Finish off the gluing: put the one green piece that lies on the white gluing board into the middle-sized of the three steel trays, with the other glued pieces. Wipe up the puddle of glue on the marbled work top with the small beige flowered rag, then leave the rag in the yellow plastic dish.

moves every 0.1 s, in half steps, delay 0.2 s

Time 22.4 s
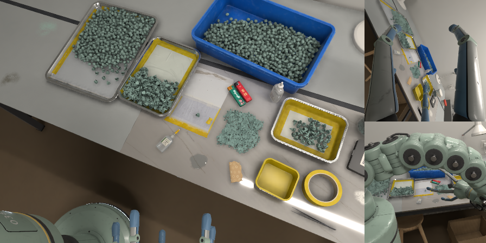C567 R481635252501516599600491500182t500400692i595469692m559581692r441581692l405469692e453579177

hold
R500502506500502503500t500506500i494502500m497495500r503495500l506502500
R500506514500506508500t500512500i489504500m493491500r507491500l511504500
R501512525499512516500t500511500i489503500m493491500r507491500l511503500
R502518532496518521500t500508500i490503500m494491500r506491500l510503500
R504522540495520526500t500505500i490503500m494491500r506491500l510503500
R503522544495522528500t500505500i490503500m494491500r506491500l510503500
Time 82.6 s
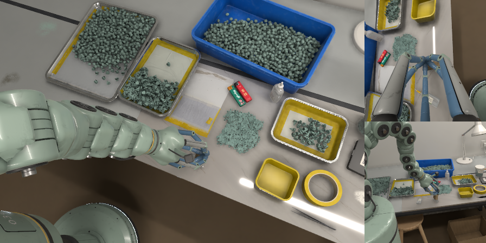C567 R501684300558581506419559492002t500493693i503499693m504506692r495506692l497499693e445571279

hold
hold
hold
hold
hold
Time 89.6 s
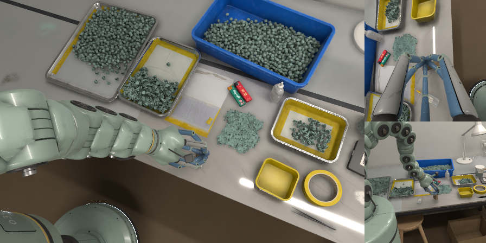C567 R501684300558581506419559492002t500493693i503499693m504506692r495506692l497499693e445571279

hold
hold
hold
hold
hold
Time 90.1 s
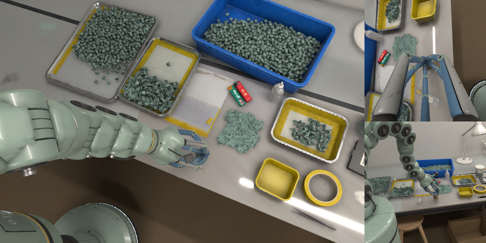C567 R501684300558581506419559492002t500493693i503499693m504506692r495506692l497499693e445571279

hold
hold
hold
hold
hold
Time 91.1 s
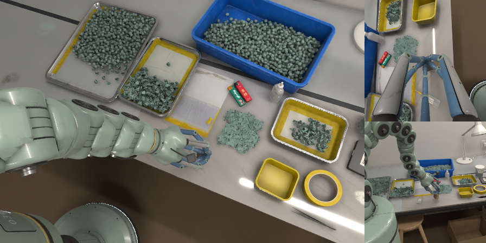C567 R506680298557582504418557493002t500493693i503499693m504506691r496506691l497499693e446569278

R581472475502506504500
R570488478502506504500
R567496481502506504500
R567498481502506504500
R570498481500504503500
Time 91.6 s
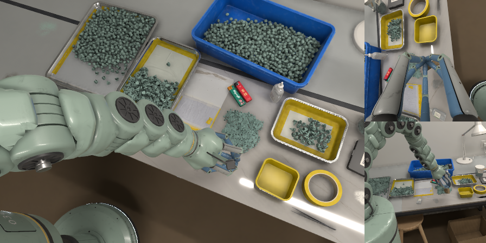C567 R525676292553585501415553498002t500493693i503499693m504506691r496506691l497499693e455566278

R572498480499506501500
R576502475499508501500
R584500469500508503500
R580504471499506504500
R559502481500504503500
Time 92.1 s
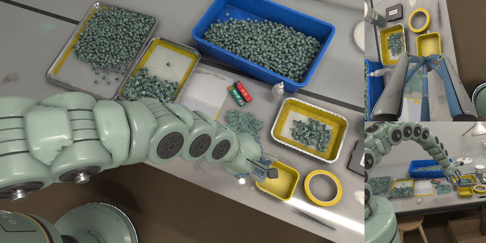C567 R542675287549587499413549503001t500493693i503499693m504506691r496506691l497499693e465574275

R539502485499504499500
R529502486499504499500e523528472
R517502491e518516470
R505500494
hold
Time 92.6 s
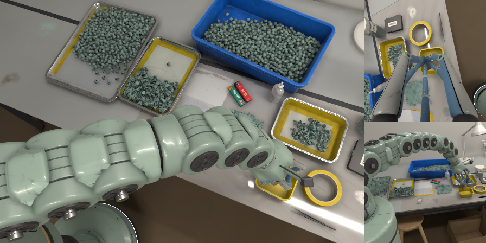C567 R553676283548588497412548505001t500493693i503499693m504505691r496506691l497499693e471583270

R499504499
R500502497
hold
hold
hold
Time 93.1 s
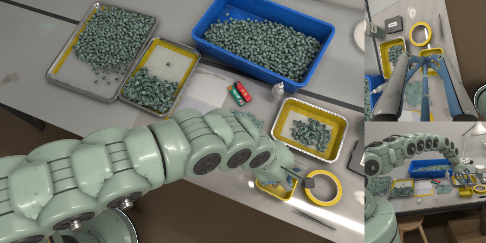C567 R553676283548588497412548505001t500493693i503499693m504505691r496506691l497499693e471583270

hold
R500500500
hold
hold
hold
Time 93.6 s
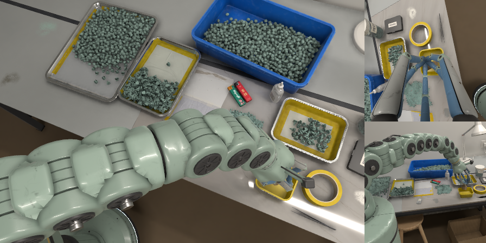C567 R553676283548588497412548505001t500493693i503499693m504505691r496506691l497499693e471583270

hold
hold
hold
hold
hold
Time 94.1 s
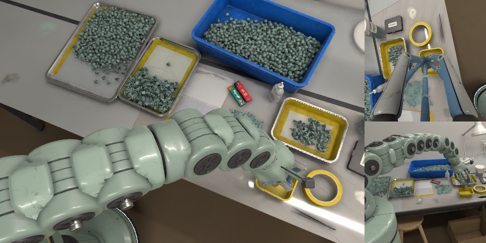C567 R553676283548588497412548505001t500493693i503499693m504505691r496506691l497499693e471583270

hold
hold
hold
hold
hold
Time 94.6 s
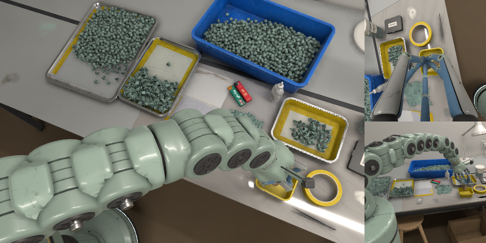C567 R553676283548588497412548505001t500493693i503499693m504505691r496506691l497499693e471583270

hold
hold
hold
hold
hold
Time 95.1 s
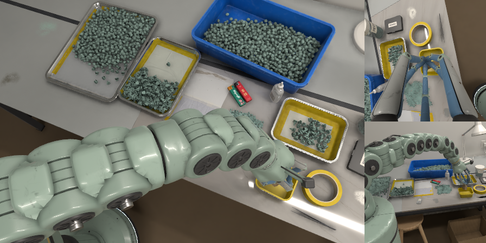C567 R553676283548588497412548505001t500493693i503499693m504505691r496506691l497499693e471583270

hold
hold
hold
hold
hold
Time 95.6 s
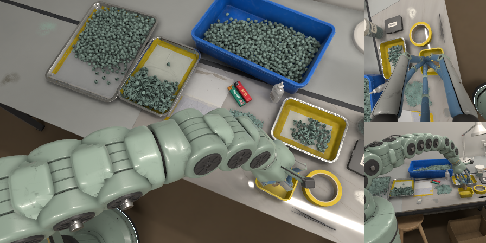C567 R553676283548588497412548505001t500493693i503499693m504505691r496506691l497499693e471583270

hold
hold
hold
hold
hold
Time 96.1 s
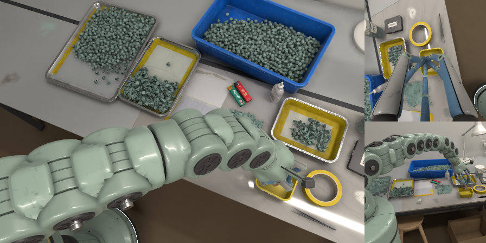C567 R553676283548588497412548505001t500493693i503499693m504505691r496506691l497499693e471583270

hold
hold
hold
hold
hold
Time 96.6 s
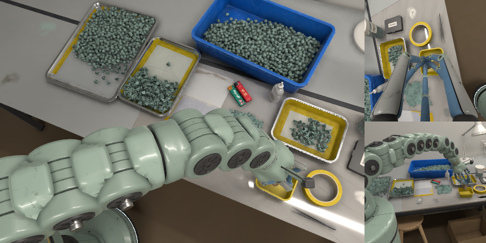C567 R553676283548588497412548505001t500493693i503499693m504505691r496506691l497499693e471583270

hold
hold
hold
hold
hold
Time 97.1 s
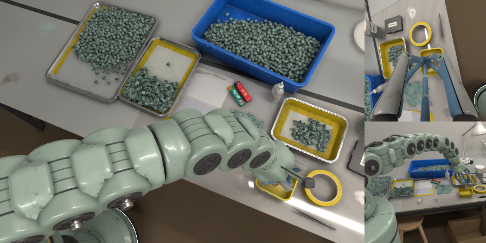C567 R553676283548588497412548505001t500493693i503499693m504505691r496506691l497499693e471583270

hold
hold
hold
hold
hold
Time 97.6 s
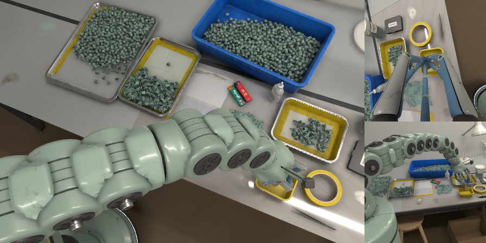C567 R553676283548588497412548505001t500493693i503499693m504505691r496506691l497499693e471583270

hold
hold
hold
hold
hold
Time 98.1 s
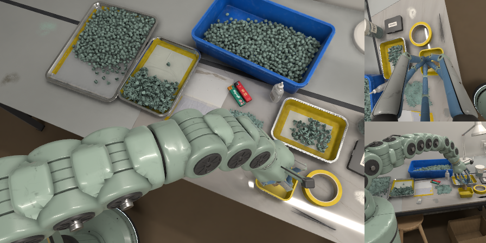C567 R553676283548588497412548505001t500493693i503499693m504505691r496506691l497499693e471583270

hold
hold
hold
hold
R503522500501502501500
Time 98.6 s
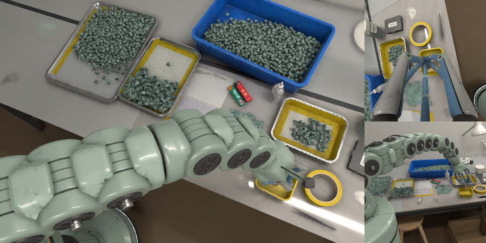C567 R553676283548588497412548505001t500493693i503499693m504505691r496506691l497499693e471583270

R504544498500502503500
R506560500500502503500
R504560501501504501500
R503554500
R503540500
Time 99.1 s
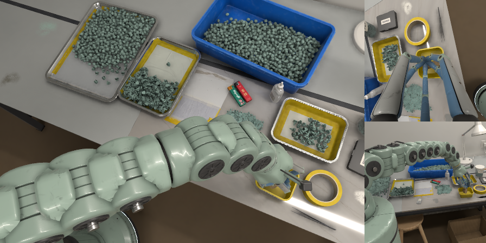C567 R554688283545589496411545508001t500493693i503499693m504505691r496506691l497499693e472598269

R504530501
R500530500t500533482i460513474m477468477l540513474
Rt500524487i471509482m483477484r518475484l529509482
Rt500512494i487504493m491488494r509487494l513504493
R500496500t500497497i505498498m501502499r499501499l495498498
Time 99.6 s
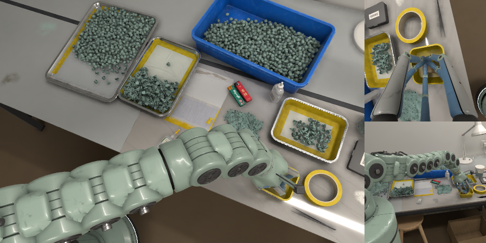C567 R554695283545589496411546508002t500493693i504499693m504506691r495506692l497499692e471609269

R500494500t500501498i502499499m499499500r501498500l498499499
R501488499t500497499i506498500m502503500r499502499l493498500
R501488499t500493500i510497501m505507500r495506499l490497501
R500492500t500487499i514495500m510513499r491512498l485495500
R499498501499500501500m507510500r493510500
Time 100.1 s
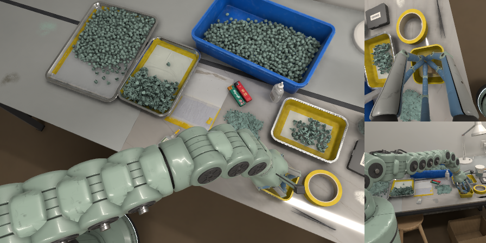C567 R554693283546589496412546508013t500487692i511496692m508510692r493510691l489496692e472605269

Rm503504500r497505501l494498500
hold
hold
hold
R500478500
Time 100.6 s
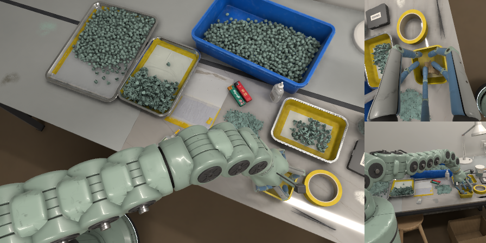C567 R554693283545589496411545508035t500477691i522493692m514519691r486519692l478493692e472606270

R497456500t500497501i504499500m502502500r498502500l497499500
R489442500500498497500t500491501i509497500m505507500r495507500l491497500e503408494
R484436502500498497500t500488500i512496500m507510500r493510500l488496500
R479436499500498494500
R472446501500496492500
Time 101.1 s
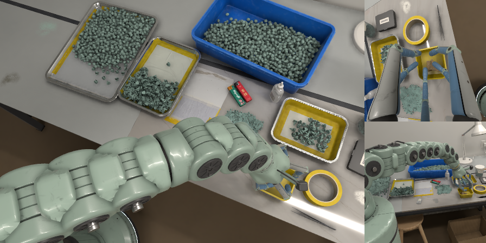C567 R552680283548588496413548507055t500466692i532490692m520527691r480527692l468490692e471588269

R466452501498494490500
R465454502500494489500
R459448503500494486500
R456440503500492483500
R460450504498492487500
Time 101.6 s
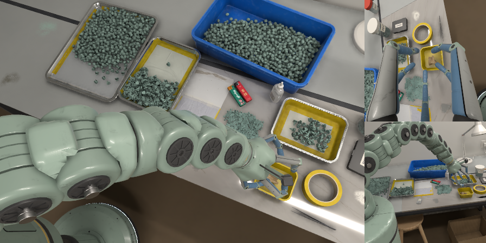C567 R544667284559581499419559502060t500464691i534489692m521529691r478530692l465489692e462567272

R473470502498494493500
R489486500
R496496502
R500498503501500501500
hold
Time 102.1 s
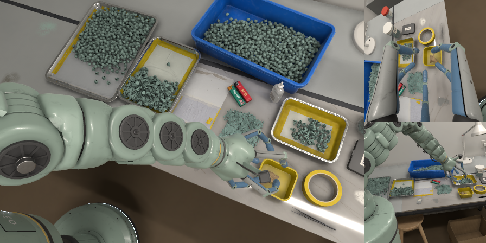C567 R538659284564576501424564498060t500464691i534489692m521529691r478530692l465489692e453560274

hold
hold
hold
R500500500
hold
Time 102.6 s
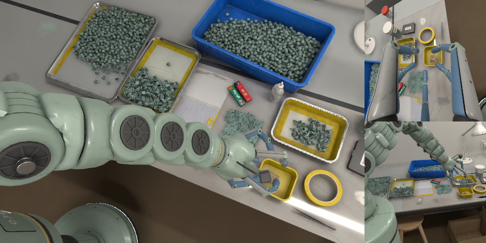C567 R538659284564577501423564499060t500464691i534489692m521529691r478530692l465489692e453560274

hold
hold
hold
hold
hold
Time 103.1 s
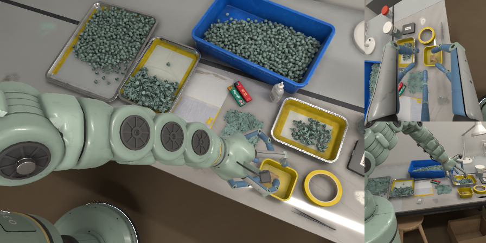C567 R538659284564577501423564499060t500464691i534489692m521529691r478530692l465489692e453560274

hold
hold
hold
hold
hold
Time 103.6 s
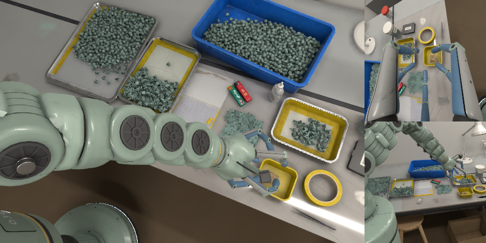C567 R538659284564577501423564499060t500464691i534489692m521529691r478530692l465489692e453560274

done
